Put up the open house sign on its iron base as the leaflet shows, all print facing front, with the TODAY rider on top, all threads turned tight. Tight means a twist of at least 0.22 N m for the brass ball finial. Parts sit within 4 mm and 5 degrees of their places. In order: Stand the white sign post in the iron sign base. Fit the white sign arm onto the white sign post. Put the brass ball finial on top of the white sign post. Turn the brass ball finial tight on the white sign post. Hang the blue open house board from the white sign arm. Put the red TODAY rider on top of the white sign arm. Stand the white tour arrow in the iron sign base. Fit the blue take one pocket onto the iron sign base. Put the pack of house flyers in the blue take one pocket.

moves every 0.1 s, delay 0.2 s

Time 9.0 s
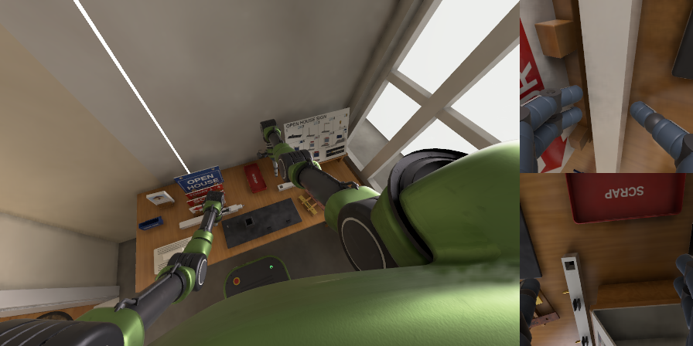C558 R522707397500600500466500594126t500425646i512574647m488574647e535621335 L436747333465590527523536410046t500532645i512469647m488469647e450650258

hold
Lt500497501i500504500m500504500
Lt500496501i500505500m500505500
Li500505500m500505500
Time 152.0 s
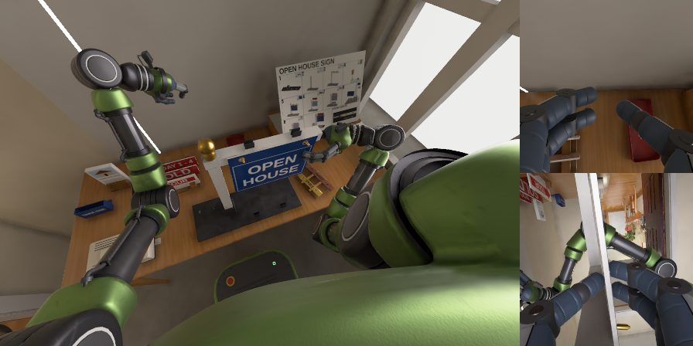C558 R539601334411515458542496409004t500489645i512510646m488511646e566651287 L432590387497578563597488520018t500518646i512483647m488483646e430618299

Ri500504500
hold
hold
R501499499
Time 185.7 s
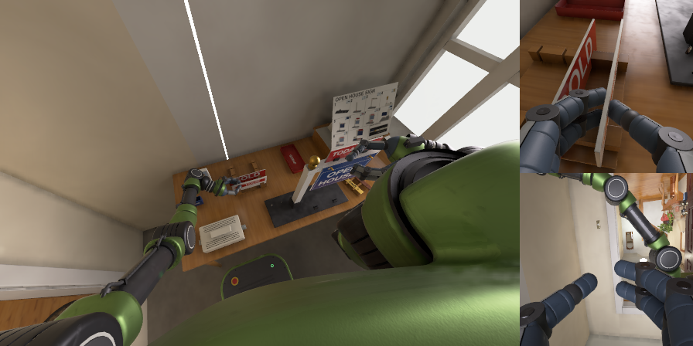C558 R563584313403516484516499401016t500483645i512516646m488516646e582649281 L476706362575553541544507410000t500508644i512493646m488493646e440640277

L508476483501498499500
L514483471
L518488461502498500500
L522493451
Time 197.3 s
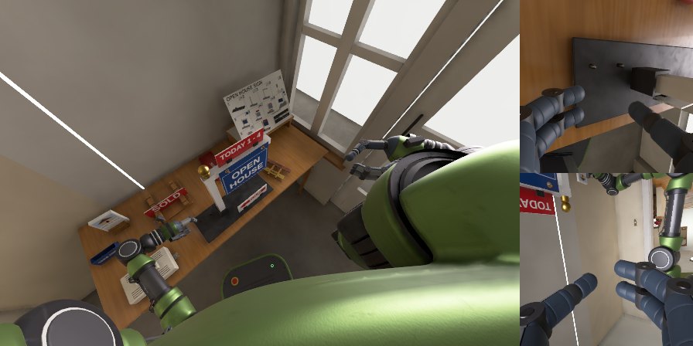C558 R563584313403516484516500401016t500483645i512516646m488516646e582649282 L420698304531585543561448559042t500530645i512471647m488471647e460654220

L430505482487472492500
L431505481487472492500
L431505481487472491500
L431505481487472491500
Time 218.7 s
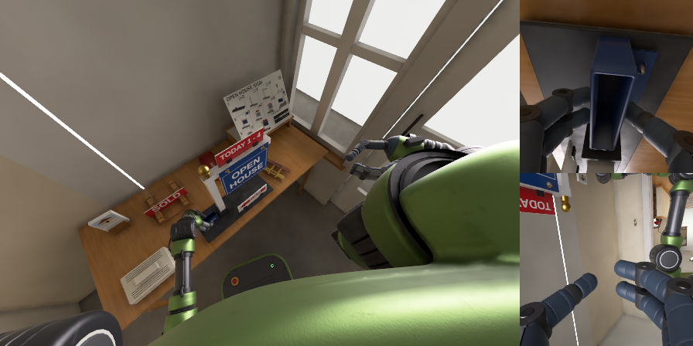C558 R563584313403516484516500401016t500483645i512516646m488516646e581649282 L438715316527594522434501575027t500523645i512479646m488479646e453652207

Lt500505500
hold
hold
hold
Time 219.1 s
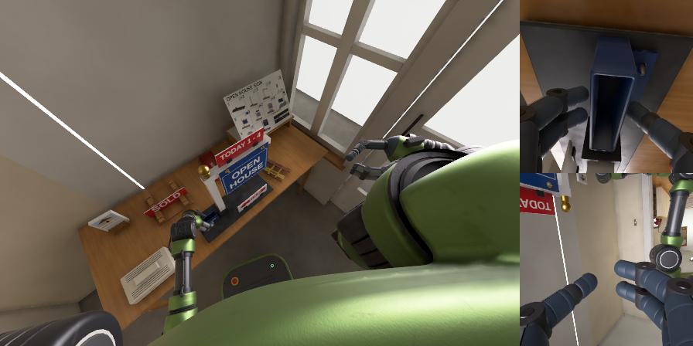C558 R563584313403516484516499401016t500483645i512516646m488516646e582649282 L438714317527594522434501575039t500529645i512473646m488473646e453652207

L499499499
L499498499
L499494498
L498487497
L496478498
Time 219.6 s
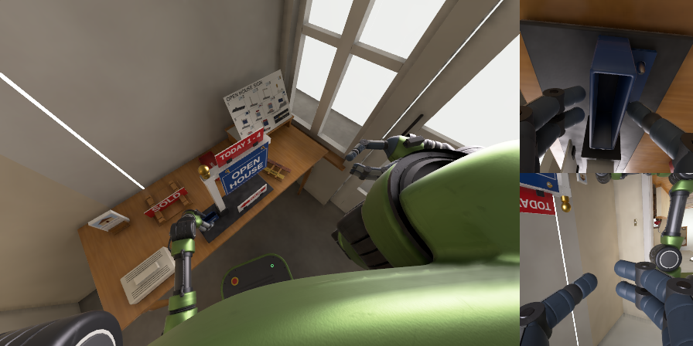C558 R563584313403516484516499401016t500483645i512516646m488516646e582649282 L438714317527594522434501575040t500529645i512472646m488472646e453652207

L494469500m500501500
L492461506501501499500t500499500i500501500
L489455513502502498500t500495499i500504499m500504499
L486452520503502498500t500497500i500504500m500504500
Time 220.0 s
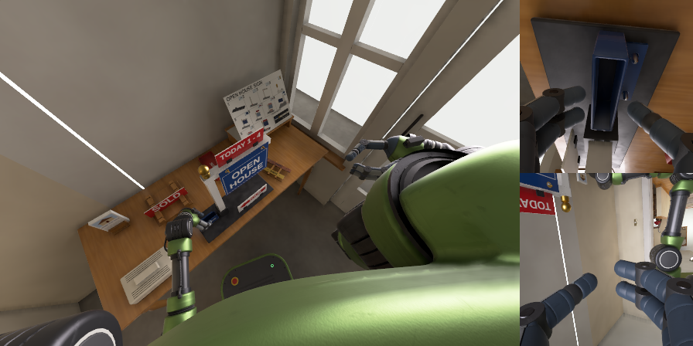C558 R563584313403516484516500401016t500483645i512516646m488516646e581649282 L437705317527594523434501575040t500529645i512472646m488472646e454652207

L483451526504503497500t500496500i500503500m500503500
L482450530505503496500t500491498i500507499m500507499
L481450532505503496500t500498500i500502500m500502500
L481450532505503496500t500493498i500506499m500506499
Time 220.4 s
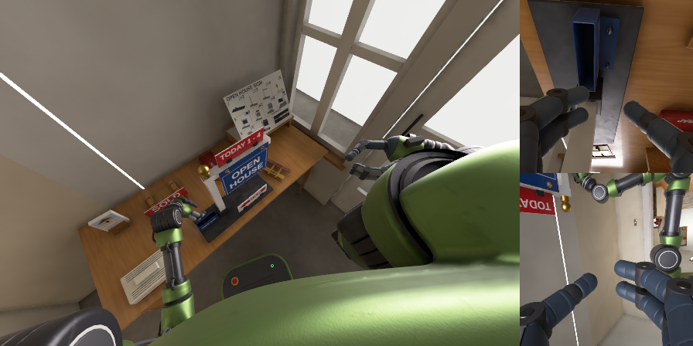C558 R563584313403516484516499401016t500483645i512516646m488516646e581649282 L432688325531592526436500577030t500523645i512477646m488477646e452654217

L480449532505504496500t500504502i500497501m500497501
L481452530505504496500i500497501m500497501
L483456527504503496500
L487465521503503497500
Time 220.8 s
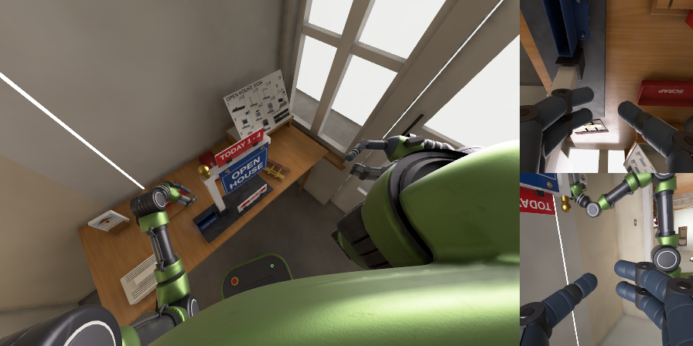C558 R563584313403516484516499401016t500483645i512516646m488516646e582649282 L425671336536588530439498580028t500523645i512478646m488478646e447655232

L491473515503502498500t500501500
L494483508
hold
hold
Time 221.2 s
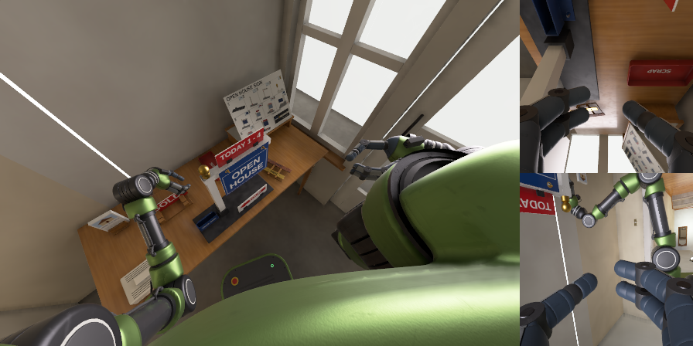C558 R563584313403516484516499401016t500483645i512516646m488516646e582649281 L422661343540586532441497581032t500525646i512476647m488476647e442654241

hold
hold
B500504503
B500514511
B499528522
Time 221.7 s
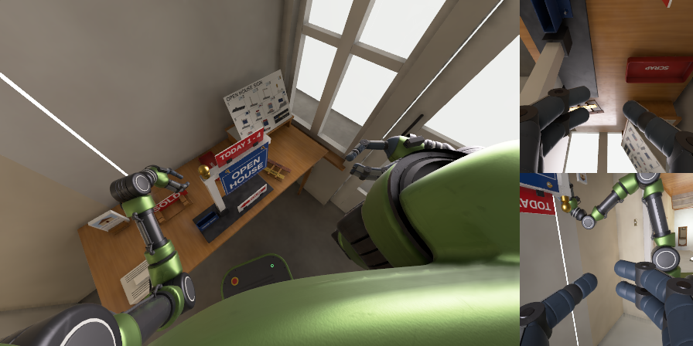C558 R563584313403516484516499401016t500483645i512516646m488516646e581649282 L422661343540586532441497581032t500525646i512476647m488476647e442653241

B499541531
B498551539
B498557544
B497560547
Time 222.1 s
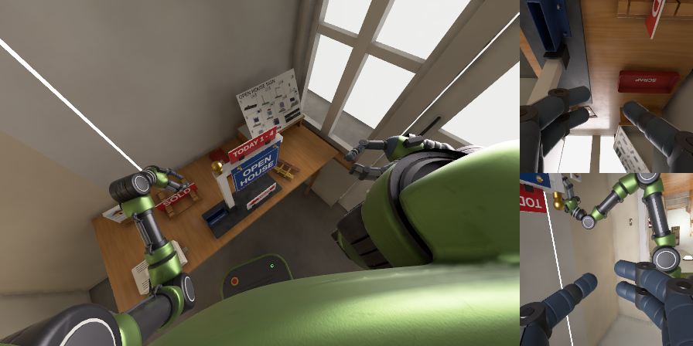C558 R561585313403516484516499401016t500483645i512516646m488516646e575649281 L420660342539586532441497581032t500525646i512476647m488476647e437653239

B497560547
B498556544
B498548538
L501499500 B499538530
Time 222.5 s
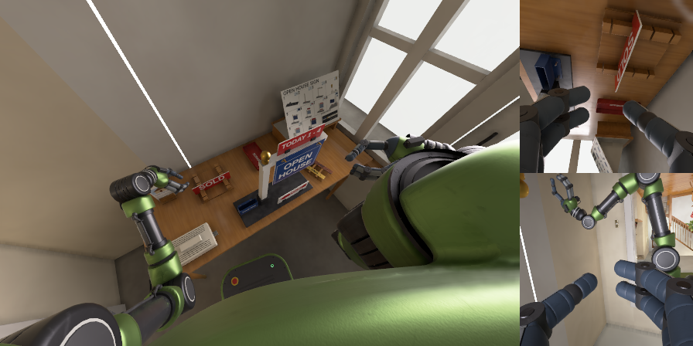C558 R563584313403516484516499401016t500483645i512516646m488516646e579649282 L422661343540586532441497581032t500525646i512476647m488476647e440653239

L502499501500500500500 B499526521
B500512510
hold
hold
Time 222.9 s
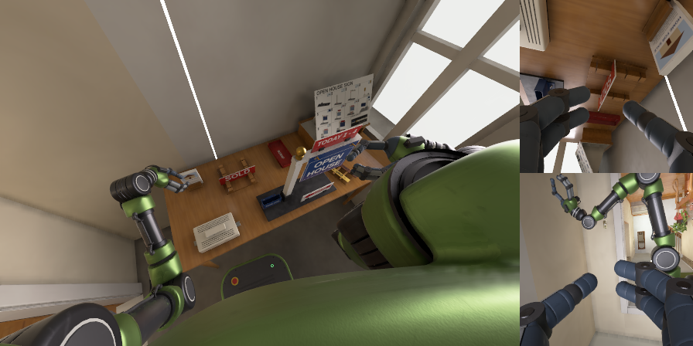C558 R564584313403517484516500401016t500483645i512516646m488516646e584649282 L423661343540586532441497581032t500525646i512476647m488476647e444653242

hold
L498500498
hold
hold
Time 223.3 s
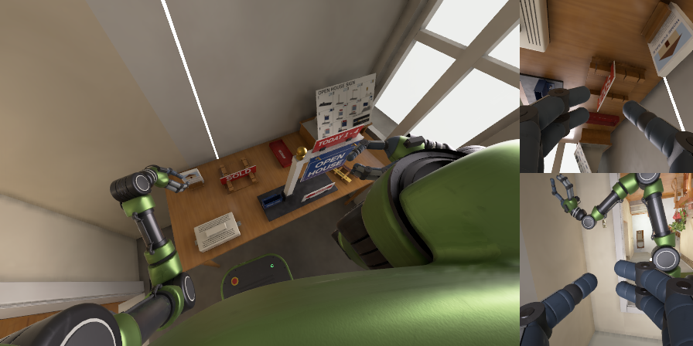C558 R563585313403516484516499401016t500483645i512516646m488516646e580649281 L421661343540586532441497581032t500525646i512476647m488476647e441653241

hold
hold
hold
hold
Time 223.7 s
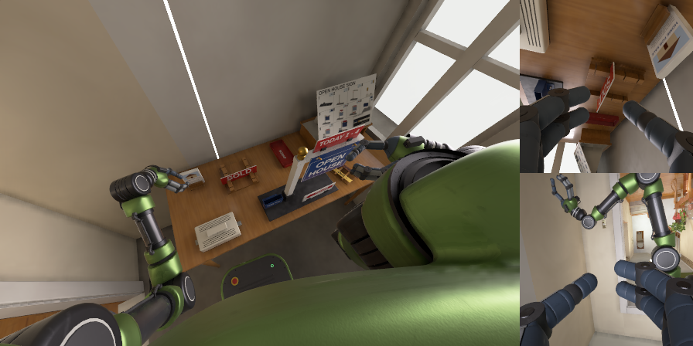C558 R563584313403516484516500401016t500483645i512516646m488516646e582649282 L422661343540586532441497581032t500525646i512476647m488476647e442653242

hold
hold
R499500498
R500503498e500504500 L500503499e500504500
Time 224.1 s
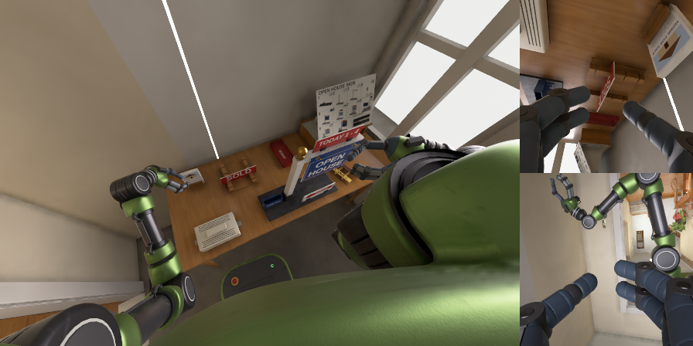C558 R563584313403516484516499401016t500483645i512516646m488516646e582649282 L422661343540586532441497581032t500525646i512476647m488476647e442653242

R500509499e500509500 L500509499e500509500
R500515499e500516501 L500516499e500516500
R499521499e499522500 L500522499e500522500
R499527499e497526499 L499527499e500525499
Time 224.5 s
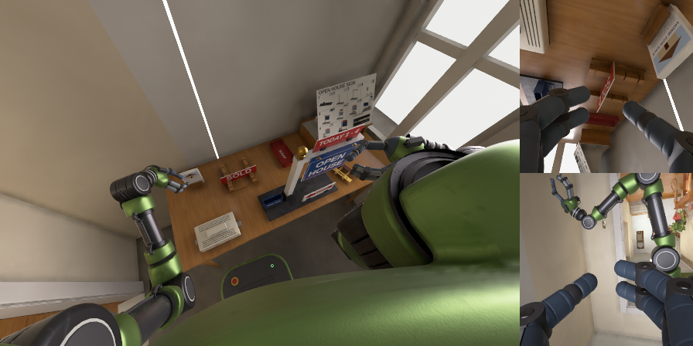C558 R563585313403516484516500401016t500483645i512516646m488516646e581650282 L422661343540586532441497581032t500525646i512476647m488476647e442654242

R499531498e495528497 L499531499e501527498
R500530498e496528498 L499530499e501527498
R500528498e498527499 L500528499e500527499
R500526499e500526500 L500526499e500526500
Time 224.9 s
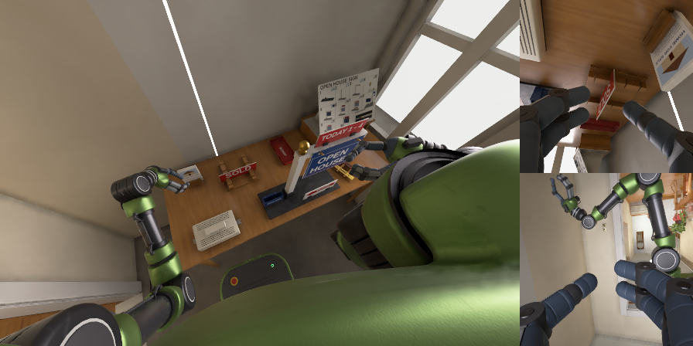C558 R563586313403516484516500401016t500483645i512516646m488516646e580650281 L421662343540586532441497581032t500525646i512476647m488476647e442655241

R500525499e501526501 L500524499e500526501
R500525499e501526501 L500525499e500526500
R499526498e500526500 L500526499e500526500
R499525498e500526500 L500525499e500526500
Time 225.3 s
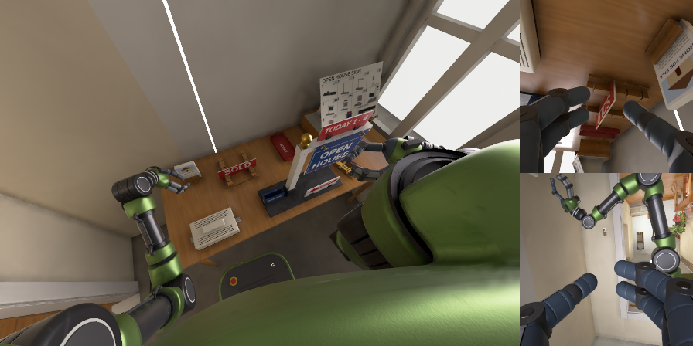C558 R563586313403516484516499401016t500483645i512516646m488516646e580650281 L422663343540586532441497581032t500525646i512476647m488476647e442655241

R499525498e500526500 L499525498e500526500
R500524499e501526501 L499524499e500526501
R500525499e501526501 L499525499e500526501
R500526499e500526500 L500526499e500526500
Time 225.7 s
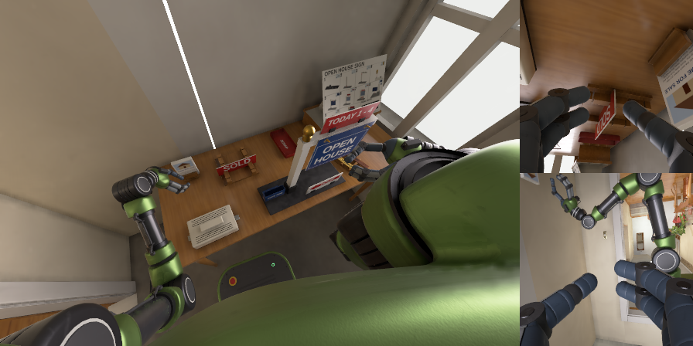C558 R563586313403516484516499401016t500483645i512516646m488516646e580650281 L422663343540586532441497581032t500525646i512476647m488476647e442655241

R500526499e500526500 L500526499e500526500
R500525499e500526500 L500525499e500526500
R499525498e500526500 L500525499e500526500
R499525498e500526500 L500525499e500526501
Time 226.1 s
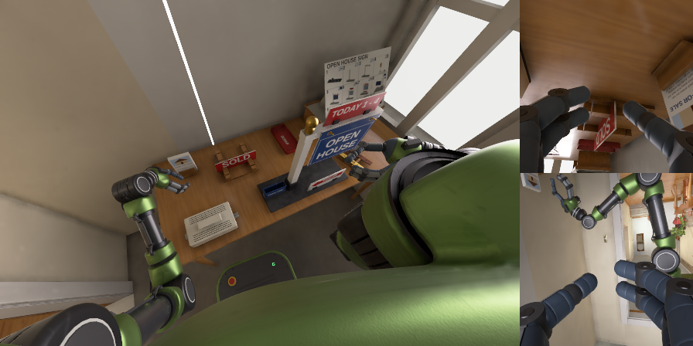C558 R563586313403516484516499401016t500483645i512516646m488516646e580650281 L421663343540586532441497581032t500525646i512476647m488476647e442655241

R499524498e501526501 L500524499e500526501
R500520499e505524503 L500520499e499526503
R500515499e506519504 L500515499e498521503
Re504512503
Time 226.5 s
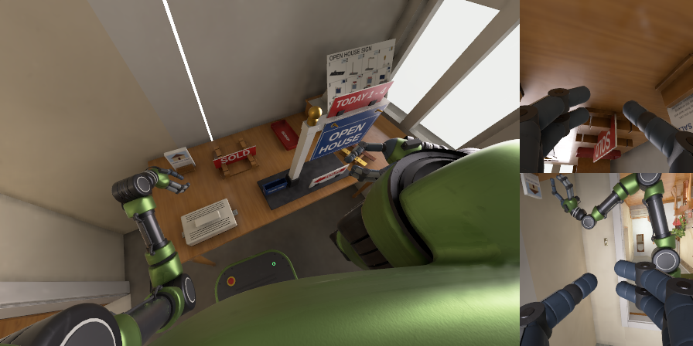C558 R563586313403516484516499401016t500483645i512516646m488516646e581650281 L422662343540586532441497581032t500525646i512476647m488476647e442655241

hold
hold
hold
L498496502
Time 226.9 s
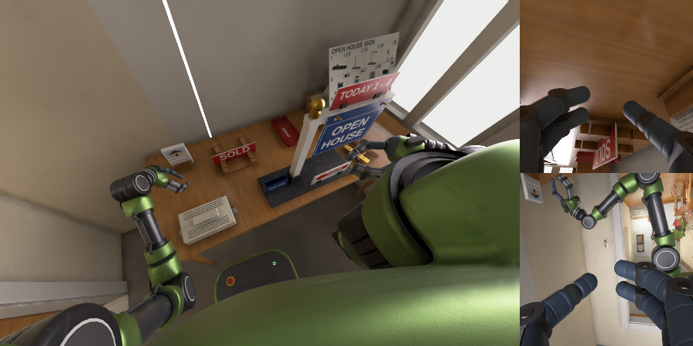C558 R563584313403516484516499401016t500483645i512516646m488516646e582649282 L422660343540586532441497581032t500525646i512476647m488476647e442653242

L496490506501501499500
L493480513502503498500
L491471519503504497500
L490461523504506495500
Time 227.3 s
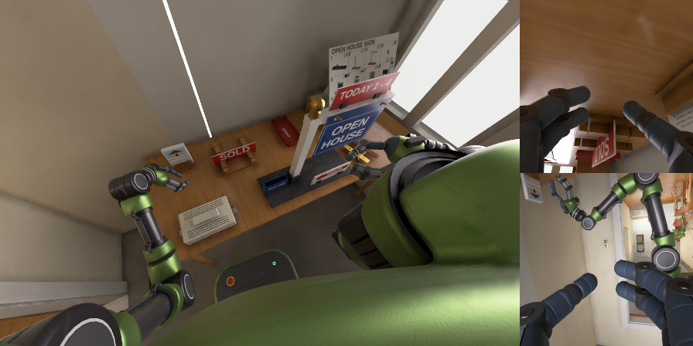C558 R563584313403516484516499401016t500483645i512516646m488516646e582649282 L421658345541585532442497582032t500525646i512476647m488476647e440653245

L490454526505508493500
L490451528504510492500
L490453532504511493500
L487463536502511496500
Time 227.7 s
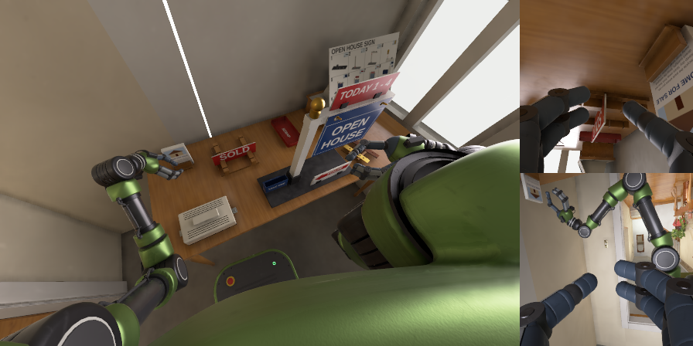C558 R563584313403516484516499401016t500483645i512516646m488516646e582649282 L418644354550581532449497586032t500525646i512476647m488476647e432648258

L485474540500510499500
L484486539498508502500
L485495535496506503500
L488500526496504503500
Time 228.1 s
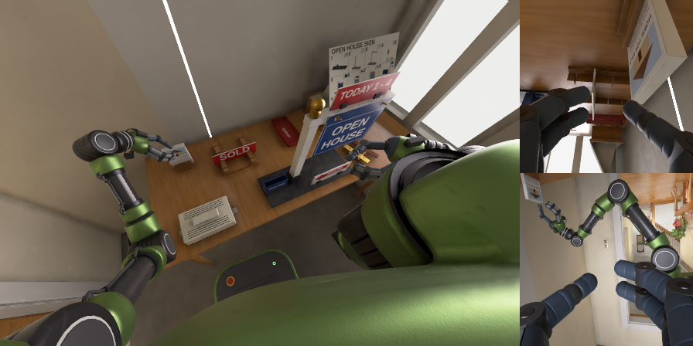C558 R563584313403516484516499401016t500483645i512516646m488516646e582649282 L413633367555579526460498592032t500525646i512476647m488476647e423639274

L491502517497502502500
L495501508498501501500
hold
hold
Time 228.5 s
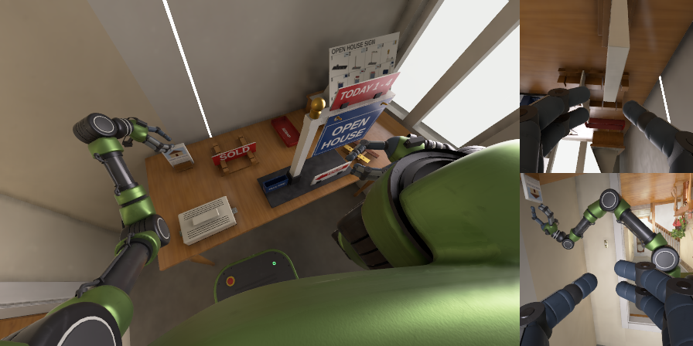C558 R563584313403516484516499401016t500483645i512516646m488516646e582649281 L410634374554581520464501593032t500525646i512476647m488476647e420633281

hold
L499503499
L499506499500500501500
L499511499
L499515499
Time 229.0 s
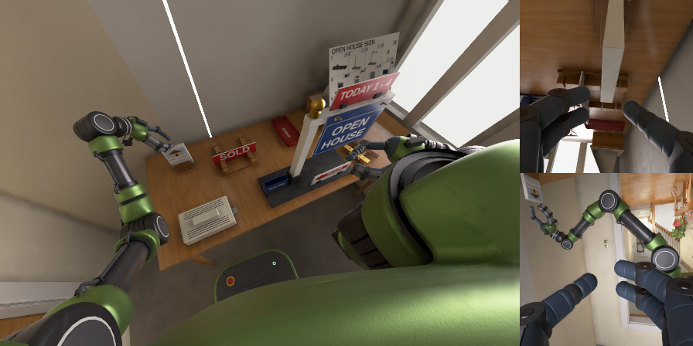C558 R563584313403516484516499401016t500483645i512516646m488516646e582649281 L410634374554582520464501593032t500525646i512476647m488476647e420633281

L499519499
L499521499
L500520499
L500517499
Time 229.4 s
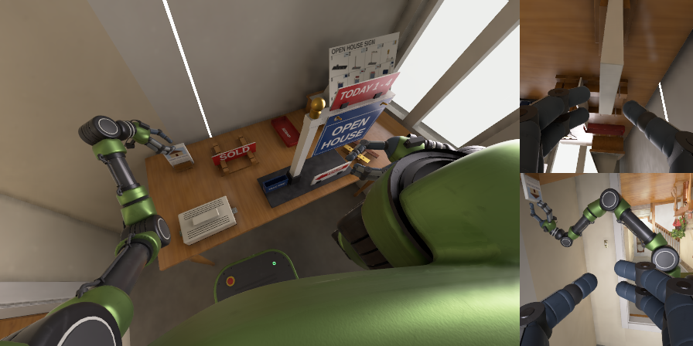C558 R563584313403516484516499401016t500483645i512516646m488516646e582649281 L409640374554582519464501593032t500525646i512476647m488476647e421634279

L500512499
L500508499
hold
L500502499
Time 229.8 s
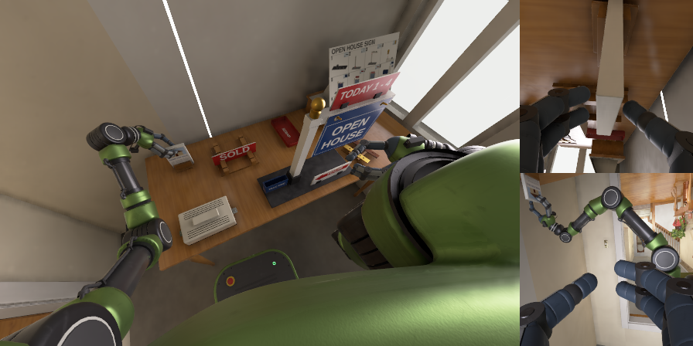C558 R563584313403516484516499401016t500483645i512516646m488516646e582649281 L409645374554582519464501593032t500525646i512476647m488476647e422636277

hold
Lt500495500i500504500m500504500
Lt500494500i500505500m500505500
Li500505500m500505500
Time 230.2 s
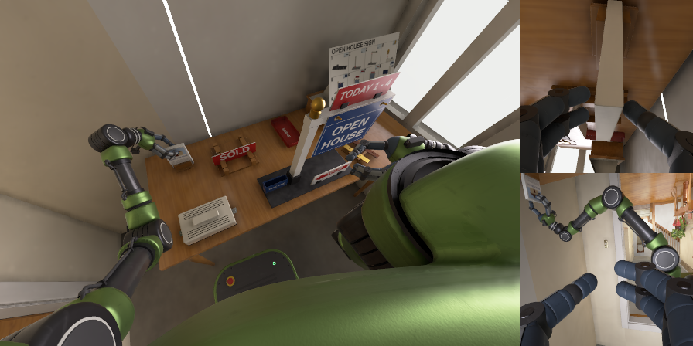C558 R563584313403516484516499401016t500483645i512516646m488516646e582649281 L409646374554582520464501593032t500525646i512476647m488476647e422636277

Lt500494500i500505500m500505500
Lt500494500i500505500m500505500
Lt500494500i500505500m500505500
Lt500494500i500505500m500505500
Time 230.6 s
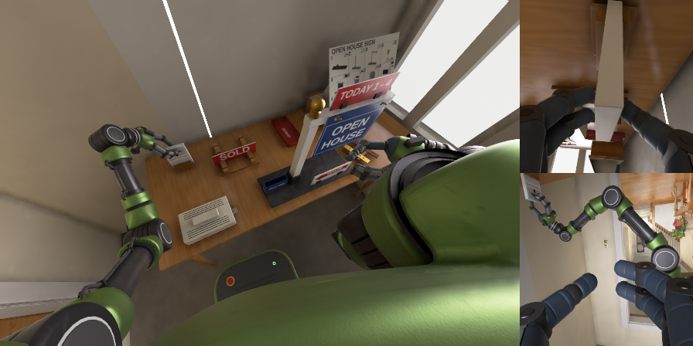C558 R563584313403516484516499401016t500483645i512516646m488516646e582649281 L409646374554582520464501593018t500517646i512482647m488482647e422636277

Lt500496498i500503499m500503499
Lt500489495i500508497m500508497
Lt500482491i500513494m500514494
Lt500481490i500515493m500515493
L499497499t500481491i500516494m500516494
L499495499
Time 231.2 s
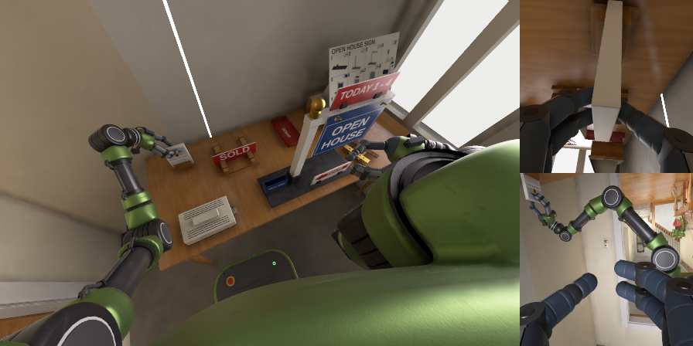C558 R563584313403516484516499401016t500483645i512516646m488516646e582649281 L409647374554582519464501593012t500514645i512485647m488485647e422636277

L499489499
L500484499
L500477499
L500471499
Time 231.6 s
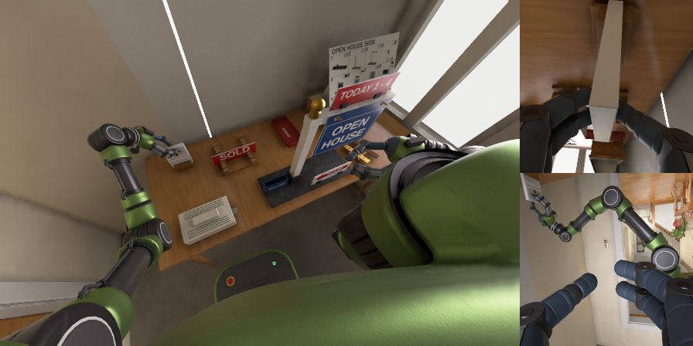C558 R563584313403516484516499401016t500483645i512516646m488516646e582649281 L409645374554582519464502593011t500513645i512485647m488485647e422635278

L500469499
L500471499
L500476499
L500483498
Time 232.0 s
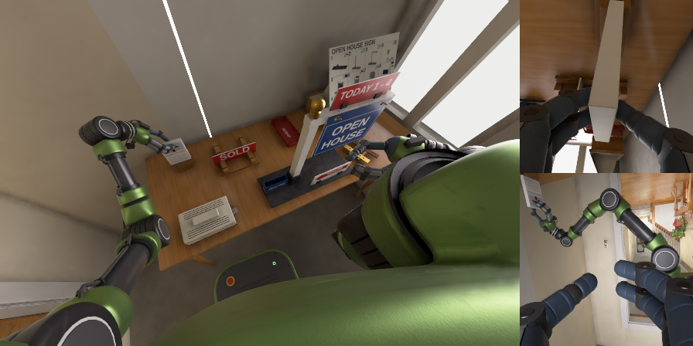C558 R563584313403516484516499401016t500483645i512516646m488516646e582649281 L409636374553582520464501593011t500513645i512485647m488485647e420633281

L500490499
hold
hold
hold
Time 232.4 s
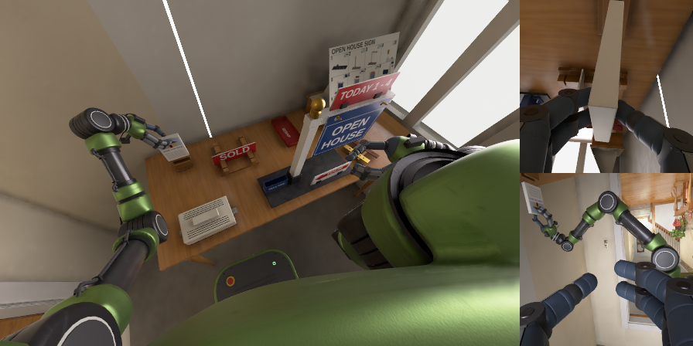C558 R563584313403516484516499401016t500483645i512516646m488516646e582649281 L409631374553582520464501593011t500513645i512485647m488485647e420631282

L505496499501499500500
L513493500
L526488500
L537483501501499500500
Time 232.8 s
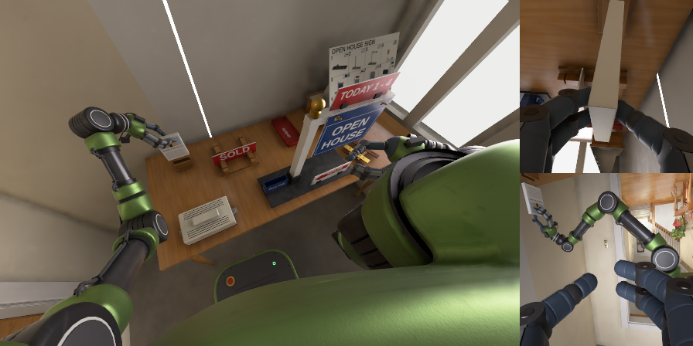C558 R563584313403516484516499401016t500483645i512516646m488516646e582649281 L411630374553582520463501593011t500513645i512485647m488485647e421631282

L549479499
L558478497501500499500
L564479493t500483492i500516493m500516493
L566481490500501498500
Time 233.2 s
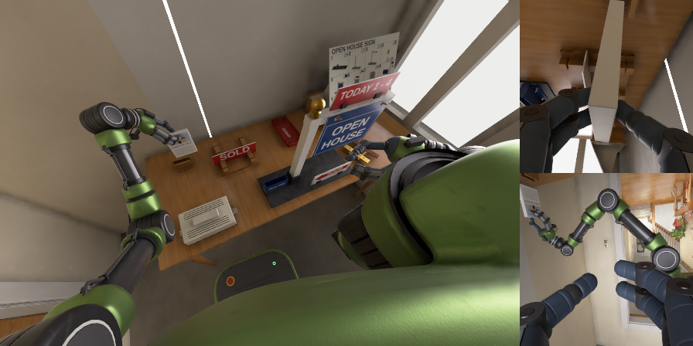C558 R563584313403516484516499401016t500483645i512516646m488516646e582649281 L426624375553582522462500593011t500513645i512485647m488485647e427633284

L566483486500501497500
L566486483499501497500
L566490480
L565493477498502498500
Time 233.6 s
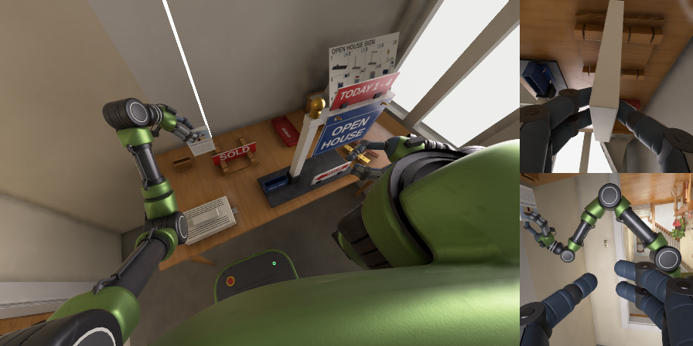C558 R563584313403516484516499401016t500483645i512516646m488516646e582649281 L448618371555581521463501593011t500513645i512485646m488485647e437635284

L564496475
L564499474497501499500
L564502473
L564504474498500500500
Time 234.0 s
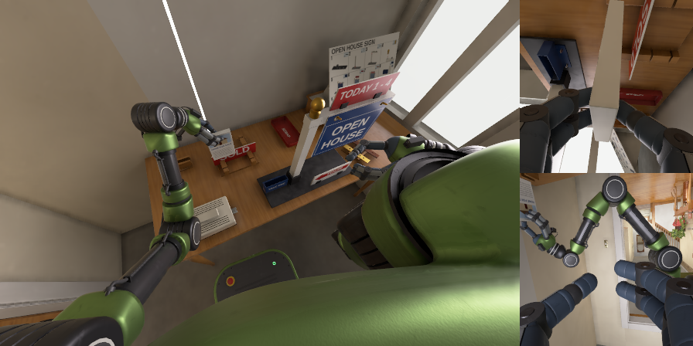C558 R563584313403516484516499401016t500483645i512516646m488516646e582649281 L471617363557580519464503593011t500513645i512485646m488485647e447638281

L564506474498500500500
L565507474
L565507474499499501500
L564508475
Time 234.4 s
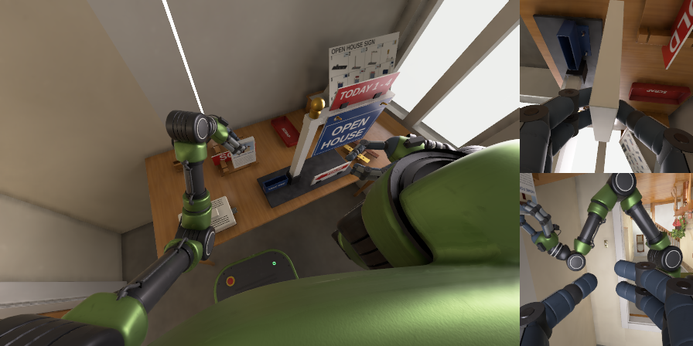C558 R563584313403516484516499401016t500483645i512516646m488516646e581649281 L493619355556581517464505593011t500513645i512485646m488485647e458641276

L559510476
L551513478
L539514483500499500500
L527514487
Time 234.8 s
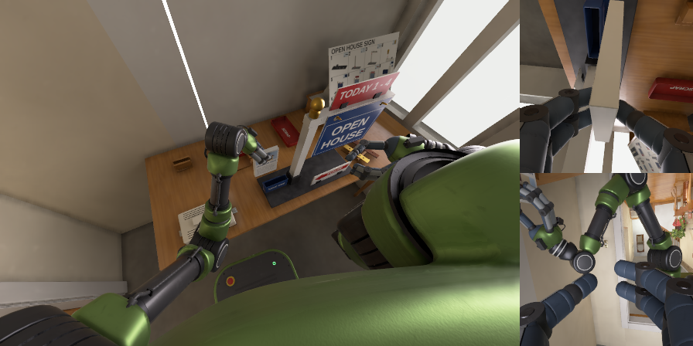C558 R563584313403516484516499401016t500483645i512516646m488516646e581649282 L513623347555582517463505593011t500513645i512485646m488485647e467642270

L515513492
L507510496
L502506498
hold
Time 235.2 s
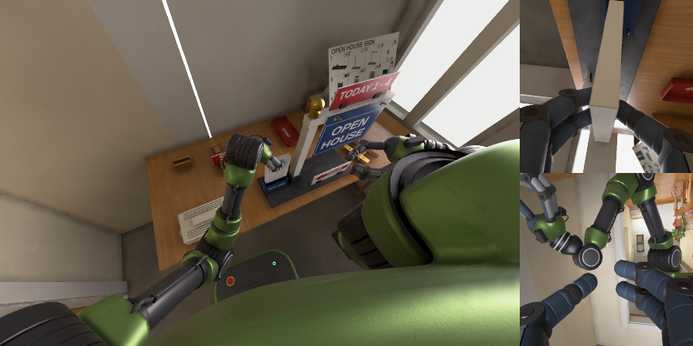C558 R563584313403516484516499401016t500483645i512516646m488516646e581649282 L521627344555582518462505592011t500513645i512485646m488485647e469644266

hold
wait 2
L499501498
L499503497500501501500
L499505497
